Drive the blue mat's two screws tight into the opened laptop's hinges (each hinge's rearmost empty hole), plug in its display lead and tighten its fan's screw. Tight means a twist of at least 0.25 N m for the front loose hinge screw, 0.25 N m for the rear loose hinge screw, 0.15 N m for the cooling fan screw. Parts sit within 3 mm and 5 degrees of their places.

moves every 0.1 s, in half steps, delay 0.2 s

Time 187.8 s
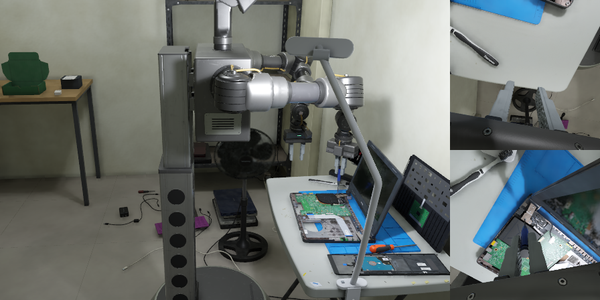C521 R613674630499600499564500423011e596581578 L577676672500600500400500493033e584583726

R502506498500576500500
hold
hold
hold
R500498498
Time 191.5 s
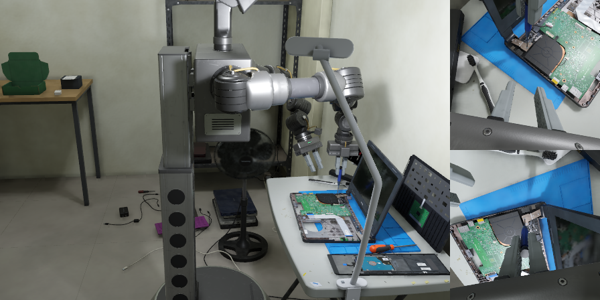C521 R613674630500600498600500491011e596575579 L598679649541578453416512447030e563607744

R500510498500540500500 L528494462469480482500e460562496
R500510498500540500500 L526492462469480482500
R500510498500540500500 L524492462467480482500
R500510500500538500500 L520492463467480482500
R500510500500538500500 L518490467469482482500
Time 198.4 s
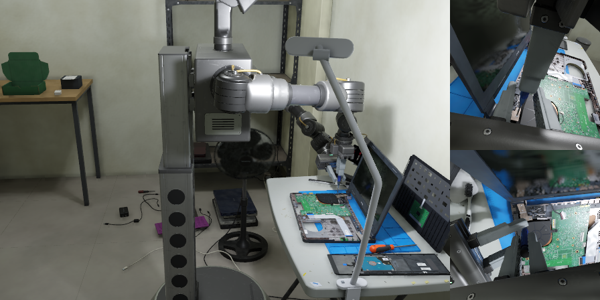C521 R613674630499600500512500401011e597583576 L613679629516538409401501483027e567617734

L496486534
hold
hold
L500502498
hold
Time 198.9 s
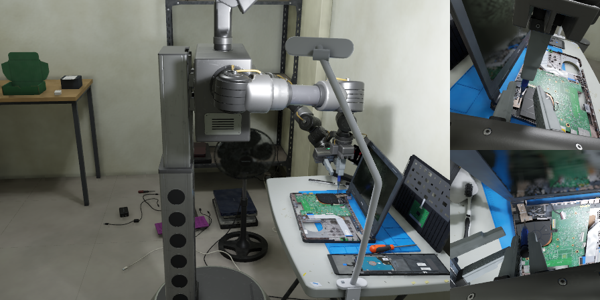C521 R613674630499600500512500401011e596583576 L612676636516538409401500483027e564614739

hold
R500496498
R500492498500494500500
R502490500500460500500
R500492500500424500500
R498494500500404500500
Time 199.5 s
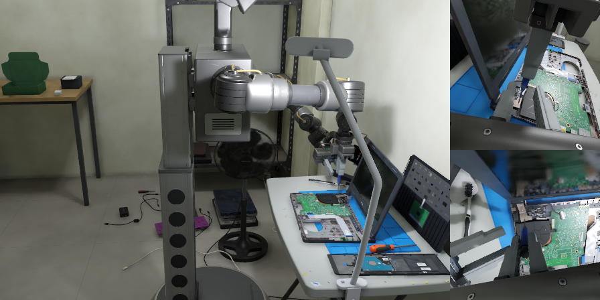C521 R613673629499600500516500401011e597582576 L612676636516538409401500483027e564614739

R498494500500400500500e501466512
R500492500500398500500
R502492500500398500500
R500494500498400500500
R502494500498398500500e497466514
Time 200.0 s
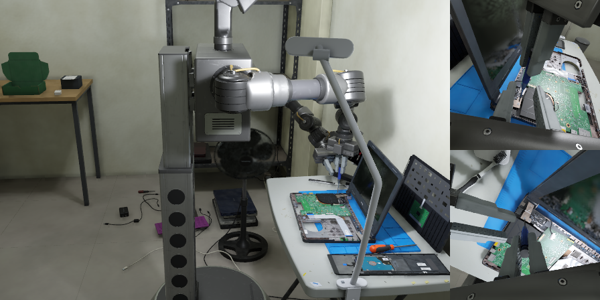C521 R613671629500600499584500446011e596574578 L612676636516538409401500483027e564614739

R508494496500398500500
R515494491500404500500e502482496
R514496493500438500500
hold
hold
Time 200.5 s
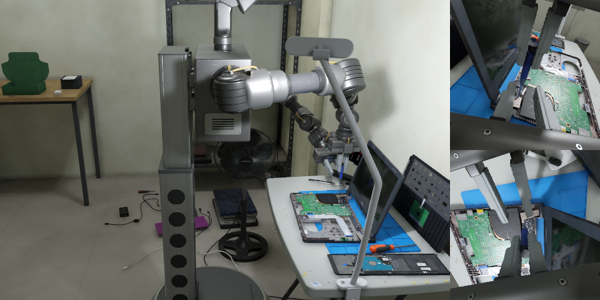C521 R615670629501600498596500528011e596569579 L612676636516538409401500483027e564614739

hold
hold
hold
R500492498 L498496508
R500484492 L497492520
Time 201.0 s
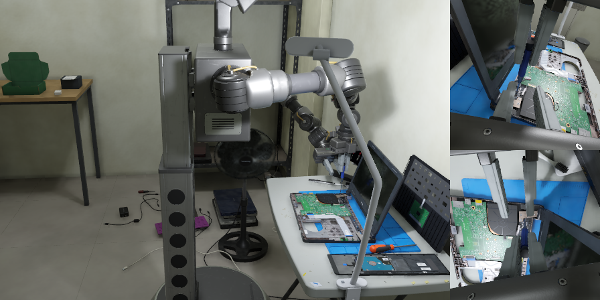C521 R615670628501600498595500532011e596569580 L612676636516538409401500483027e564614739

R500482468500508500500 L494484536
R500488440502518498500 L489482545502500502500
R501492418502522498500 L480490539514502503500
R500494410502524498500 L474500530524502503503
R500494408502524498500 L468504526534502504500
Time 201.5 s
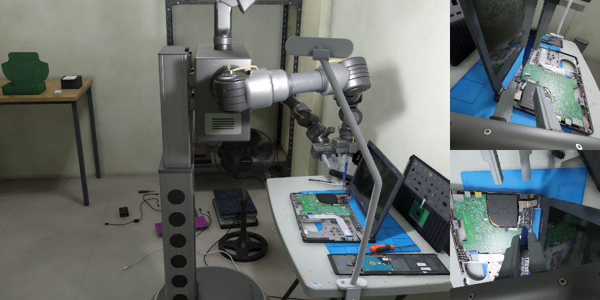C521 R615667618502600499597499523011e598566568 L609673645515541410401500483027e560609745

R500494408502526496500e504488410 L462506530538504506500e511444515
R500494410500526496500e501488414 L460506533540504506500
R500494410500526498500e497490414 L460506531540504504500
R500494410502524498500e493494414 L460506531540502504500
R500496408502524498500e489492415 L460504531540502506500
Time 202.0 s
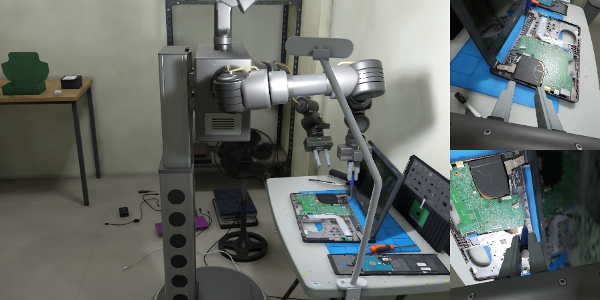C521 R616665595504600500600496500011e600564545 L600675652511568427401501486030e562597749

R500494408502524498500e483492413 L460504531541504508503
R502494410500524496500e481496419 L462504530540504506500
R500496408500526496500e477496417 L460506535542504505500
R502494410500526498500e475492421 L460502535542502505500
R501496414502524498500e471496424 L460502533540502506500
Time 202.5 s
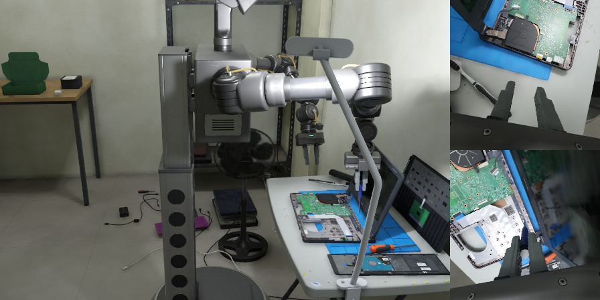C521 R616664572507600500597493479011e596562523 L590676660506589455401502489033e569587745

R502498428502520498500e474498439 L460500533540502506500
R499510456500512498500 L460502533540504506500
R501520480 L462500532540504506500
R502522496 L470500528534502506500
R502516500 L477500521524500505500
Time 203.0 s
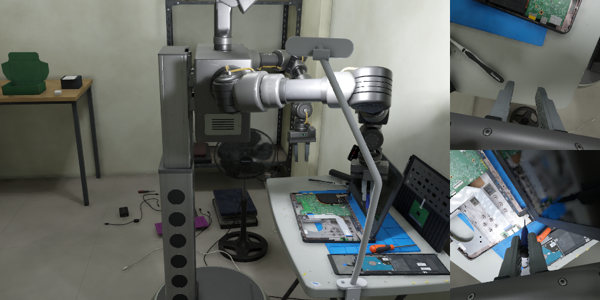C521 R617665557509600499593492465011e591563510 L580676669502599488400501491033e581580732

L487500511514500503500
R500502502
hold
hold
hold
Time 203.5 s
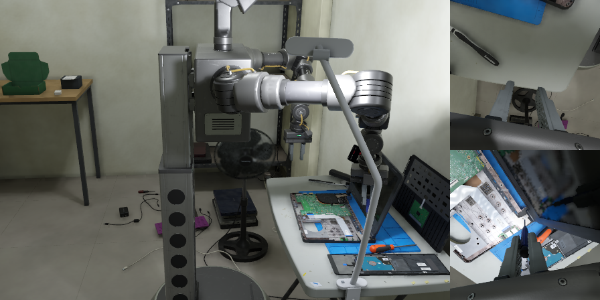C521 R617668557509600499593492465011e591564511 L577676672500600500400500492033e585578724

R506504498498462504500
R510508495495426508500
R506510496492406506500e502508502
R500510498494404500500
R498510498494402498500e500514496
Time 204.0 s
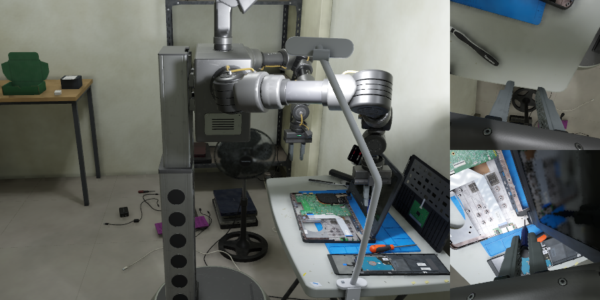C521 R618669557505600499600495506011e592565512 L577676672500600500400500492033e585578724

R502508500494402500500e502510502
R502510500494404502500
R504512502496410504500
R504512500498440502500e500516498
R500514500500482500500e497526490
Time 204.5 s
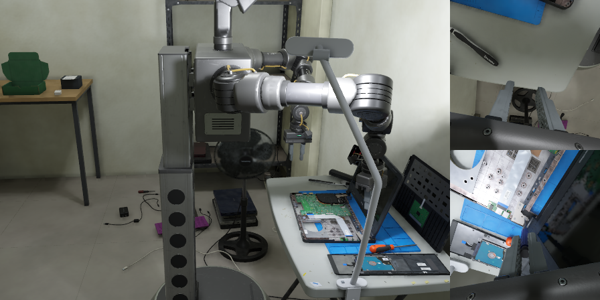C521 R619672557505600499562498578011e592567512 L577676671500600500400500492033e585578724

R498510498502536498500e495526486
R496506498504580498500e495522488
R498506498506604498500
R498506498506608498500
R500506498506608500500e500516496
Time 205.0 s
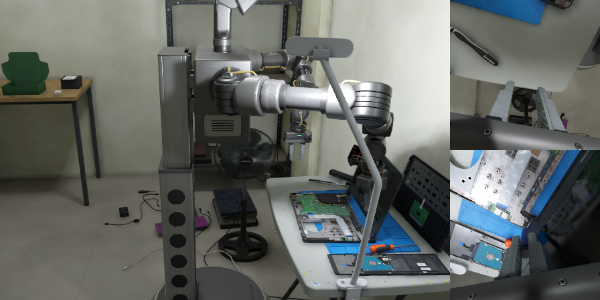C521 R618673557506600499584495553011e591572510 L577676672500600500400500492033e585578724

R500506498506608502500
R500506498506606502500
R498506500506610500500e498514496
R500506498504608504500
R504506500504610508500
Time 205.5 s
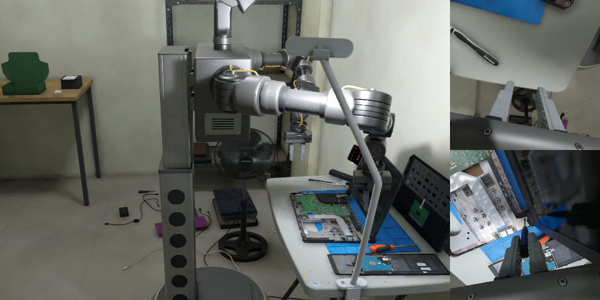C521 R618673556506600499593494465011e591576508 L577676672500600500400500492033e585578724

R506506500505610510500e502518506
R506506500502610508500
R504506500502608504500
R500506500500602500500
R500506498500566500500 L500500500
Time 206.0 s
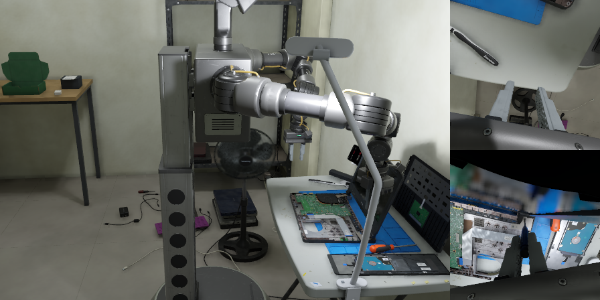C521 R620673556499600499527500404011e591580510 L577676672500600500400500492033e585578724

R500506498500530500500
hold
hold
R500500500
R500494500500494500500e502488502
R500492500500460500500e500480500
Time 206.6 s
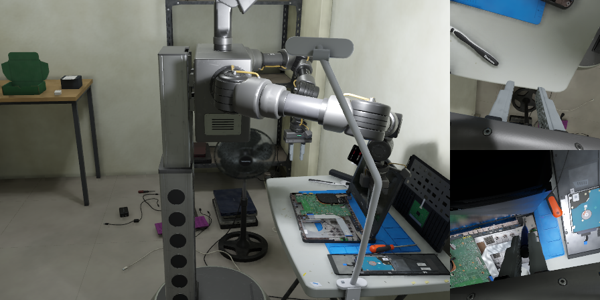C521 R619673556499600500498500400011e591582509 L577676672500600500400500492033e585578724

R500494500500422500500e504480506
R498498500500398496500
R496500500498394494500
R492500498496394492500
R492498500496394492500e500476498
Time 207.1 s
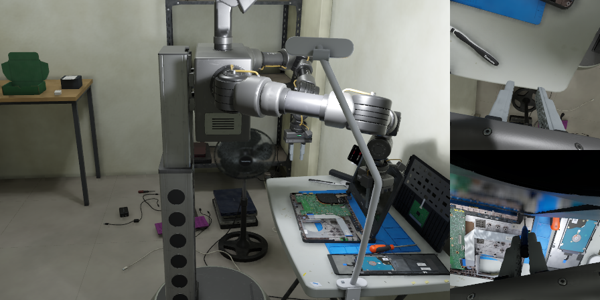C521 R619672556501600499558499418011e591578509 L577676672500600500400500492033e585578724

R496500500496394496500
R500500502496394500500
R500500502494394500500
R498500500494394498500
R498500500494396498500e502482506
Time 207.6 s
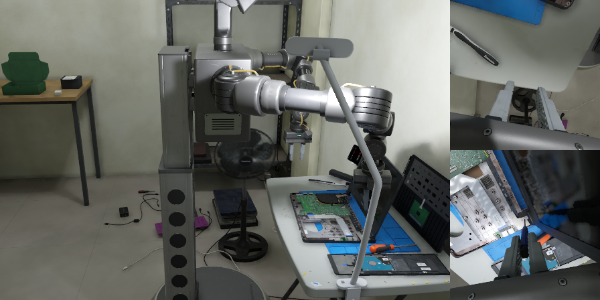C521 R618672557505600499600495498011e591573509 L577676672500600500400500492033e585578724

R500498500494396500500
R502498500494394504500
R504500500496400504500e505478514
R504506502498436502500
R502510500500480500500
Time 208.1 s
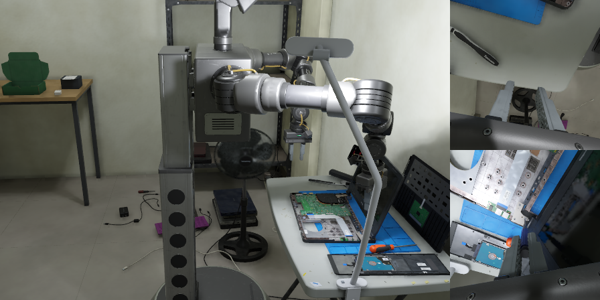C521 R618672556505600499563498577011e592569511 L577676672500600500400500492033e585578724

R498508498502536498500
R496504498504580498500
R496504498504604498500
R496504500506608500500
R498504500506608500500
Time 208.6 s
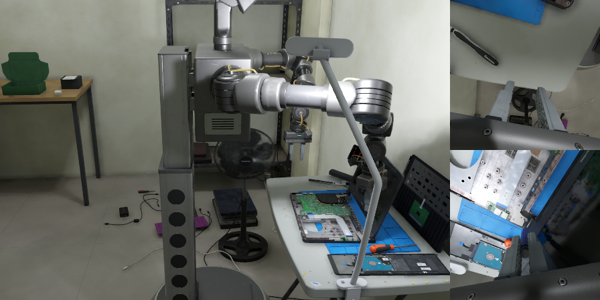C521 R618673556506600499585495553011e592571510 L577676672500600500400500492033e585578724

R500504500506608502500e500520496
R500504498506608502500
R498504498508608500500
R500504498506608502500e496518492
R504504500504608506500
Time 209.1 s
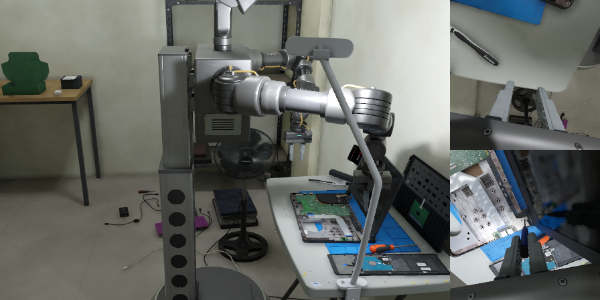C521 R618673556505600499593494464011e591576509 L577676672500600500400500492033e585578724

R506504500505608510500
R506504500502608508500e502518506
R504504500502610504500
R500504500500602502500
R500498498502568500500
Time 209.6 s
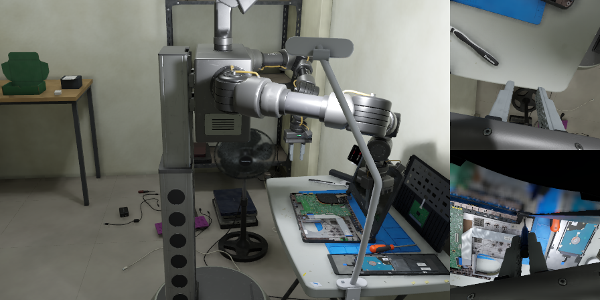C521 R620673556499600499528499404011e591580510 L577676672500600500400500492033e585578724

R500494498502524500500
R500494500500466500500
R498496502500422498500e506480508
R496498502498400496500
R496498500498394494500
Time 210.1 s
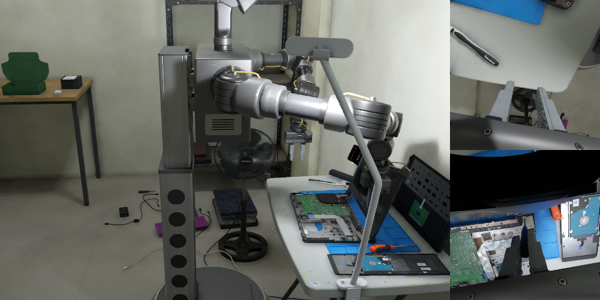C521 R619672556499600500525500403011e591580509 L577676672500600500400500492033e585578724

R492500498498394492500
R494500498498394492500
R496500500496394496500e502480502
R500500500494394500500
R500498500494394500500
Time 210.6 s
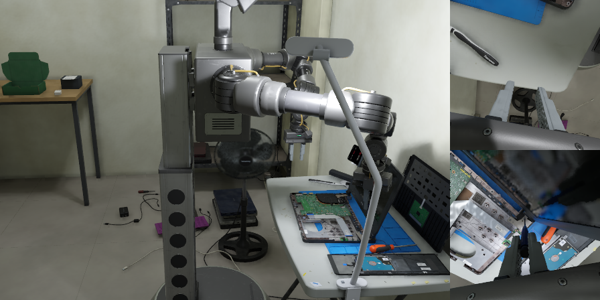C521 R618672556505600499592495462011e591576508 L577676671500600500400500492033e585578724

R498498500494394498500
R498500500494394498500e502482506
R500500500494394500500
R502498500494396502500
R504498502494400504500e507480516
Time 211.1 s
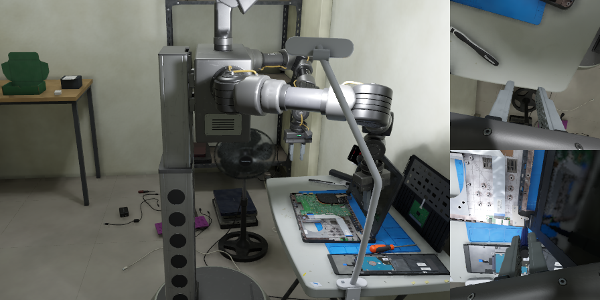C521 R618672556506600499586495551011e591571510 L577676671500600500400500492033e585578724

R502506502496434504500
R502510500500480500500
R498512498502538498500
R498504498504580496500
R496504498506602496500e495518488 Le500502500
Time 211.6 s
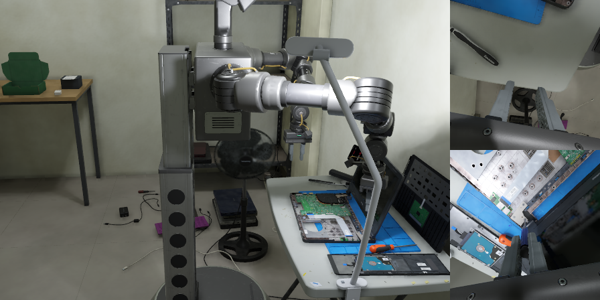C521 R619673557505600499562498579011e592570511 L577676672500600500400500492033e585578724

R498504498506608498500
R500504500506608500500
R502504500506608502500
R500504498506610502500e496520492
R500504498508608500500
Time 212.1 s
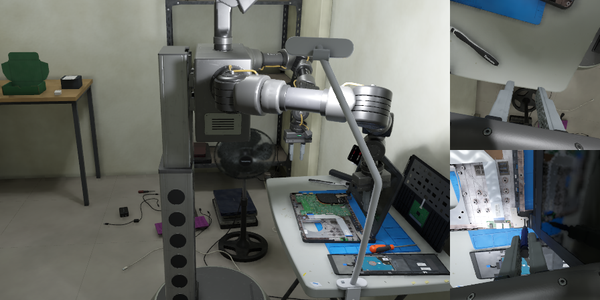C521 R618673557505600499600495501011e591575509 L577676672500600500400500492033e585578725

R500504498506608502500
R504504500504608506500e500516502
R506504500502608508500
R506504500502608508500
R504504500502608504500
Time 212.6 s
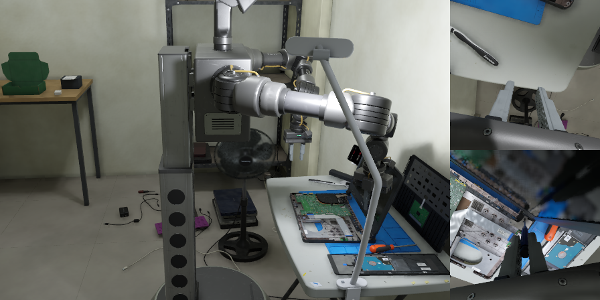C521 R619673556501600499561499421011e591579509 L577676672500600500400500492033e585578724

R502504498500604502500e496516496
R500504498500568500500
R500504498500530500500
hold
hold
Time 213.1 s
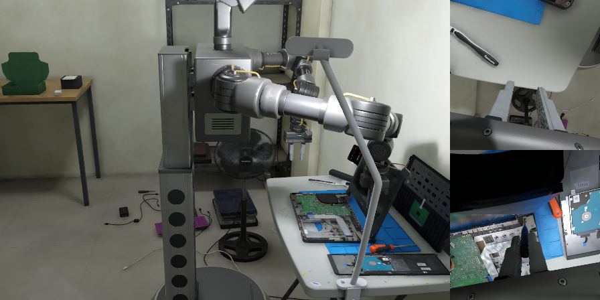C521 R619673556499600500499500400011e591582509 L577676672500600500400500492033e585578724

R500498500
R500492500500494500500e502478502
R500488500500462500500e504462506
R500486500500426500500
R498488500498406498500
R496492500498402494500
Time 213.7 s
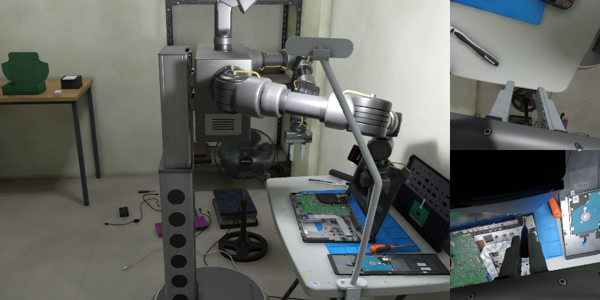C521 R620672556499600500515500401011e591576510 L577676672500600500400500492033e585578724

R492492500498400492500e498478494
R490492499498400492500e495482490 Le500502500
R494490500496400494500e498484496
R498490500496400498500
R504492502494400500500
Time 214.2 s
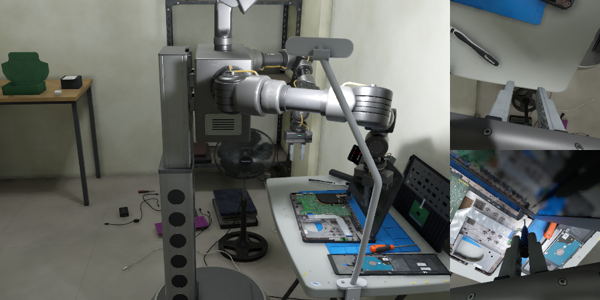C521 R618669556505600499585496447011e591572508 L577676672500600500400500492033e585578725

R504496502494408500500
R504494502496438500500
hold
R500498500500496500500
hold
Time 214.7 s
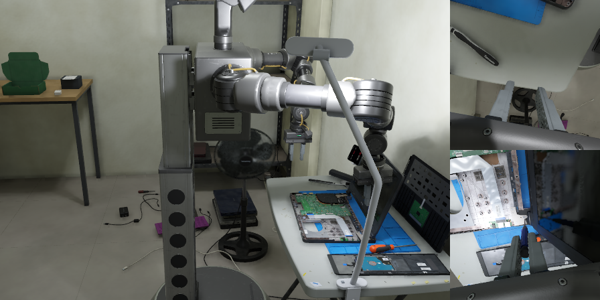C521 R619668557505600499599495515011e591569510 L577676672500600500400500492033e585578725

hold
R496506498498468498500
R494512498496438498500
R496514498494422500500e502492506
R502514500494420502500e505490512
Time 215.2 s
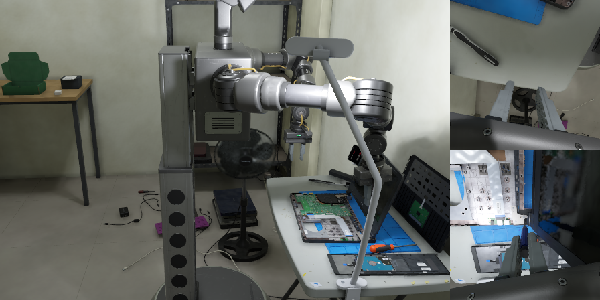C521 R618669556506600499593494535011e591569509 L577676672500600500400500492033e585578725

R504514500496418504500e505492512
R504512502496424504500
R502514500498452502500
R500514500500486500500
R498508498502538498500
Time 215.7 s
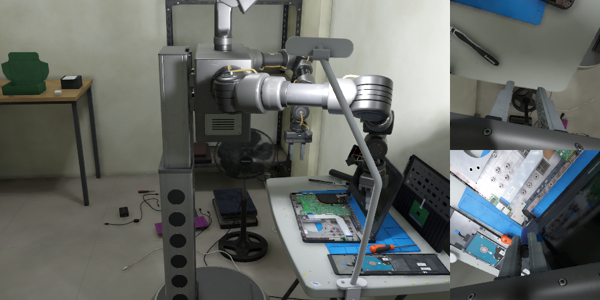C521 R619672557504600499555499584011e592568512 L577676672500600500400500492033e585578725

R498506498504580496500
R496506498504602496500e495520490 Le500498500
R498506498506608498500
R500506498506608500500
R502506498506608502500e500520496
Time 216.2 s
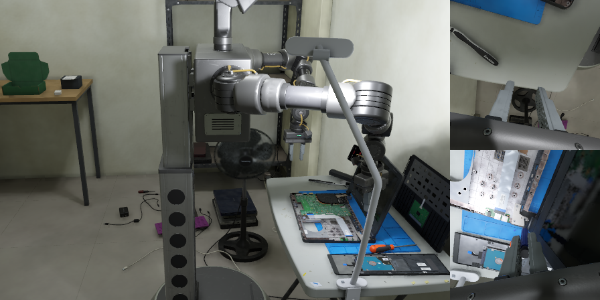C521 R618673556506600498593495537011e592572510 L577676672500600500400500492033e585578724

R500506498506608500500
R498506498506610500500
R502506498504610502500
R506506498504608508500e502516506
R506506498503608510500
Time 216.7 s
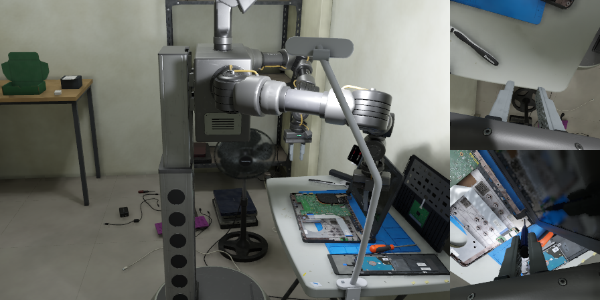C521 R618673556504600499585495448011e591577509 L577676672500600500400500492033e585578724

R506506498500608508500
R502506498500608504500
R500504498500602500500
R500500498500568500500
R500494498500524500500e500496498
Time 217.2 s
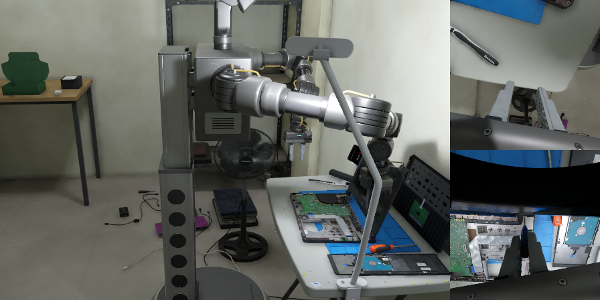C521 R619673557498600500511500401011e591581509 L577676672500600500400500492033e585578724

R500494500500466500500
R500494500500422500500
R496498500498400498500e502482504
R494498500498396494500
R492500500498394492500e498478496
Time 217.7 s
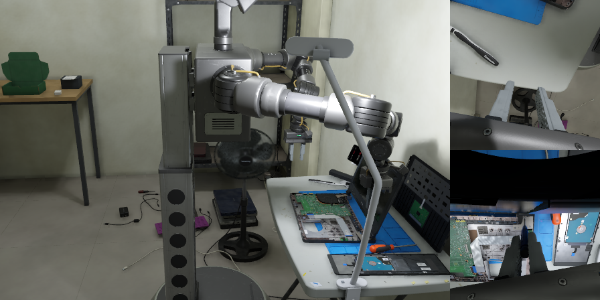C521 R619672556499600499542500409011e591579510 L577676672500600500400500492033e585578724

R494500500498392492500e500480496
R496500500496394496500
R500500500494396500500
R502498500494396500500
R500500500494394498500e502478504
